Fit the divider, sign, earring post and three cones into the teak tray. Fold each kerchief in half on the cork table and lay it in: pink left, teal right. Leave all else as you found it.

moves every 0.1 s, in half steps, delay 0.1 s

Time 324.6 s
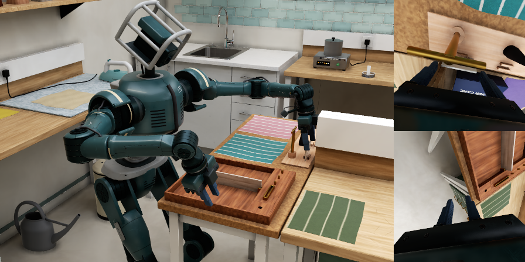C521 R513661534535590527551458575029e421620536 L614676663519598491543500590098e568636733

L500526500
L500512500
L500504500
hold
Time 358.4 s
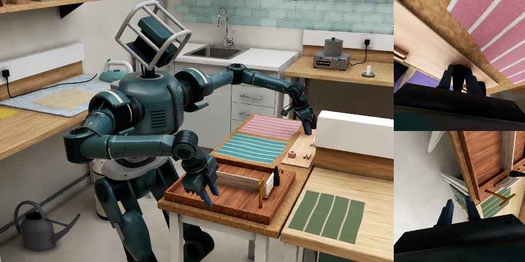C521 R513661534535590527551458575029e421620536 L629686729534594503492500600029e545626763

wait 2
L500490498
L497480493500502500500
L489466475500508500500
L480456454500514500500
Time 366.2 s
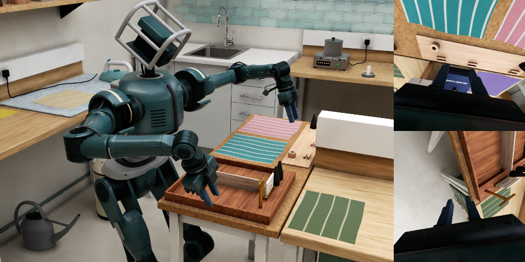C521 R513661534535590527551458575029e421619536 L605657695530594485543500590047e546625762

L552510594500474498500e477510519
L554510595500474500500e483506512
L556512593500474500500e490502508
L556516593502474499500e497500505
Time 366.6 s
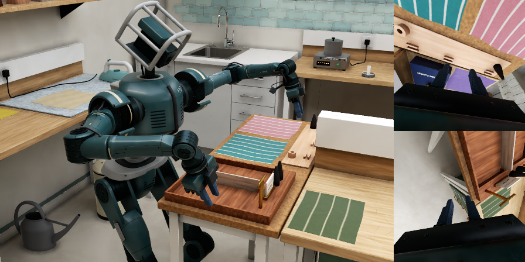C521 R513661534535590527551458575029e421620536 L617659715533594491524501597047e542626765

L557516591502474499500e502500499
L560516588500474498500e510498494
L560518584500474500500e519498488
L560520578500476500500
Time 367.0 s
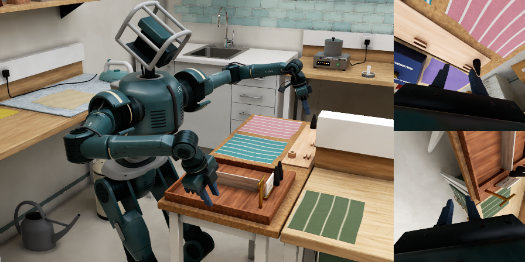C521 R513661534535590527551458575029e421620536 L629663735534594498505500600047e544626764

L551518563500480498500
L538514542502486499500
L522508521
L511502507
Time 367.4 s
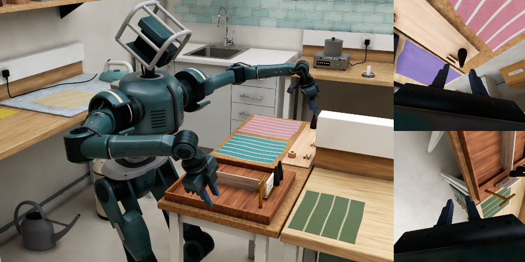C521 R513661534535590527551458575029e421620536 L639666747534594503492500600047e548625760

hold
hold
hold
L498514500
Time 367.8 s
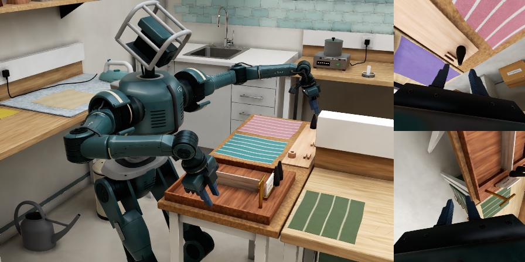C521 R513661534535590527551458575029e421620536 L640666748534594503492500600047e548625760

L498530500
L498552501
L498570501
L498570500
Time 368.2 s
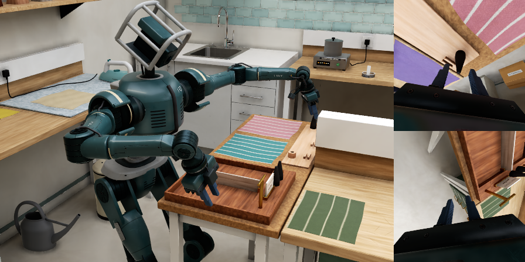C521 R513661534535590527551458575029e421620536 L639677748534594503492500600047e547626761

L498560500
L498538500
L500520500
L500508500
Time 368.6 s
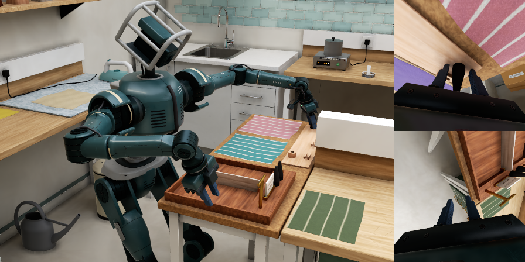C521 R513661534535590527551458575029e421620536 L639686748534594503492500600047e548626761

hold
hold
L500500500500498500460
L500500500500498500460
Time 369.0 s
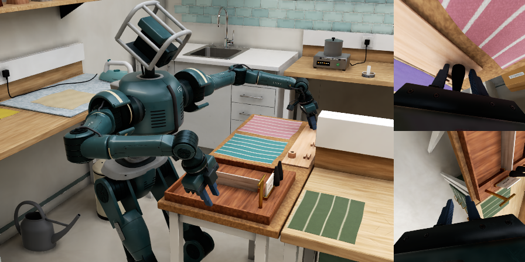C521 R513661534535590527551458575029e421620536 L639686748534594503492500600041e548626761

L500500498500500500460
L500500500500500500467
hold
L500500500
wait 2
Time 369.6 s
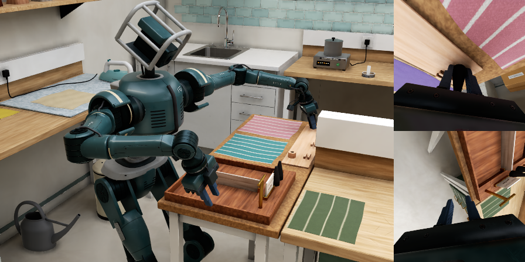C521 R513661534535590527551458575029e421620536 L639686748534594503491500600028e548626761

L499490498500502500500
L497482493
L489470477500506500500
L480464454500514500500
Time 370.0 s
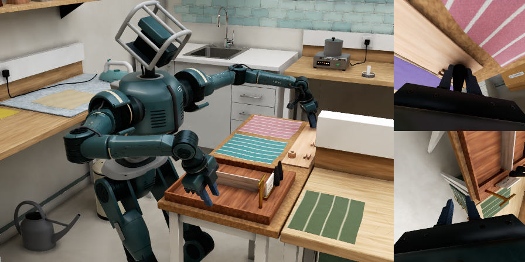C521 R513661534535590527551458575029e421620536 L638683745534594502494500600028e547626761

L469464431500520500500
L462470415498524500500
L457474404498528501500
L455478401500528502500
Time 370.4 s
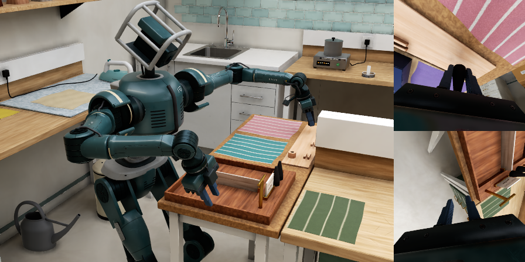C521 R513661534535590527551458575029e421620536 L630676728534594496511500599028e544625763

L457480402500528502500
L455480401500528500500
L455480401500528500500
L455480401500528502500
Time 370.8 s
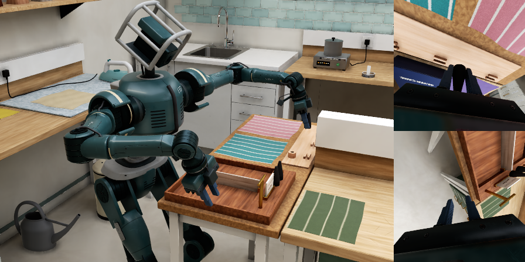C521 R513661534535590527551458575029e421620536 L621671707533594490532499595028e546625762

L455480401498528501500
L455482401498528500500
L455484403500528500500
Re500500502 L455484401500528502500e535492463
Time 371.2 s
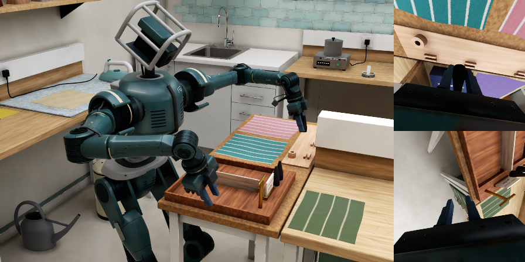C521 R513661534535590526551458575029e421620536 L611667685530594483551500586028e553626756

Re500500502 L455484401500528502500e536488459
L453484401500528500500e535488455
L453486403500528500500
L455486403498528500500
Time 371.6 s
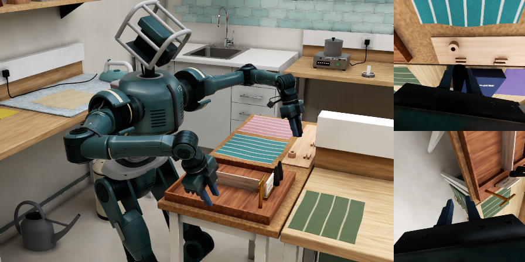C521 R513661534535590527551458575029e421620536 L601664664525594477568500573028e561623746

L455488403498528500500
L453488401500530500500
L453488401500530502500
L453490401500528502500
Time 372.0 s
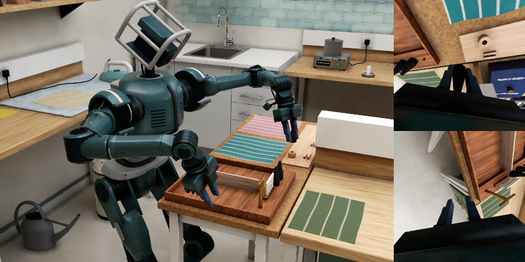C521 R513661534535590526551458575029e421620536 L591661643519594472582500557028e569621731

L453492401498528500500
L454494405498528500500e521486421
L462504417498524500500
L468518435500518500500
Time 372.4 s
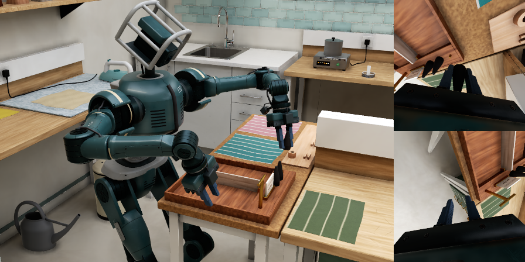C521 R513661534535590527551458575029e421620536 L581660622513594469592500539028e574619714

L479538460500512500500
L492546482500506500500
L497542493
L500530498
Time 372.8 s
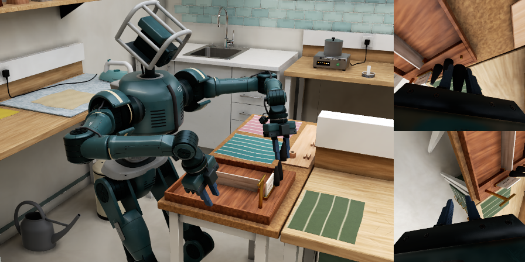C521 R513661534535590526551458575029e421620536 L578669616511594468594500534028e575623709

L500514500
L500504502
hold
hold
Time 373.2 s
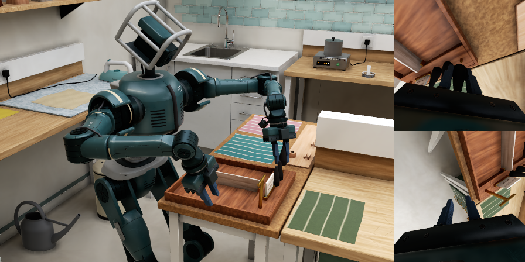C521 R513661534535590527551458575029e421620536 L578671616511594468594500534028e575623709

L504514501499500498500
L504528501
L502528500
L502520500
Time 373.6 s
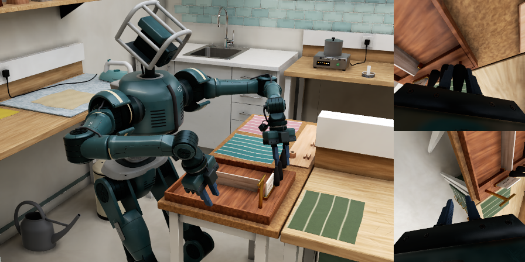C521 R513661534535590527551458575029e421620536 L579675617512594468594499534028e575625709

L500516500
L500514500
L500514500
L500514500
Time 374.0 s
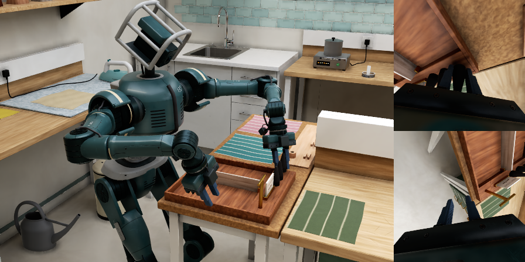C521 R513661534535590527551458575029e421620536 L579678617512594467594499534028e575627709

L500512500
L500510500
L500506500
hold
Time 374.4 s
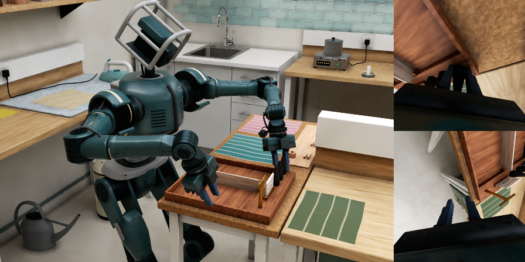C521 R513661534535590527551458575029e421620536 L579680617513594467594499534028e575627709

hold
L500504500500500500510
L500504500500500500509
hold
hold
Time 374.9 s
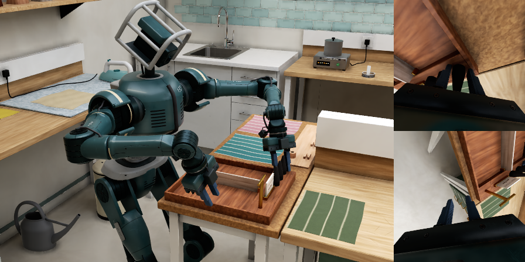C521 R513661534535590527551458575029e421620536 L579680617513594467594499534037e575628709

R502500509 L498500500
R505500524500502502500 L498492500
R510498545497504505503 L500472500
R514496571494504507500 L500448500
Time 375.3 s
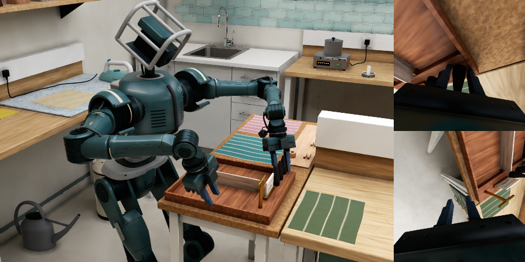C521 R513661537534590526552459575029e422619536 L579679617512594468594499534037e575627709

R518496590494504509500e526478502 L500430498502498500500
R520496601493504511500 L499416494503496503500
R519494603493506511500 L496418489505492503500
R521494605493506511500 L490426483511486507500
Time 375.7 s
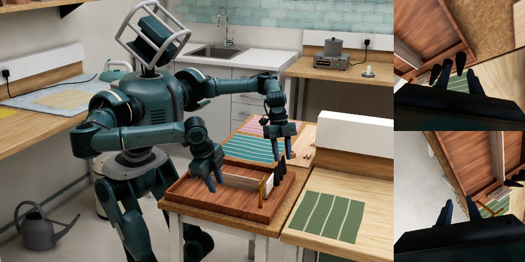C521 R517660557528594520557467575032e429615537 L579663616512594469593500536037e575620706

R521494603493506511500 L485442476516482510500e497458444
R521496603495506511503 L484458472518478512500
R519496603495506511500e578466526 L483476469520474511500
R521496605493504511500e583464534 L481490469520474511500
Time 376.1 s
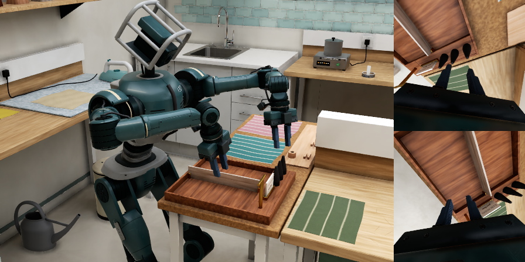C521 R522659580521597515563475574035e445608541 L576652611508598482587502549037e574612692

R521494603493504511500e585464542 L482504471518476510500
R521494603493506511500 L484516474516478512500
R521494603493506511500 L487520476514482509500
R521494605493506511500 L490520483511486507500
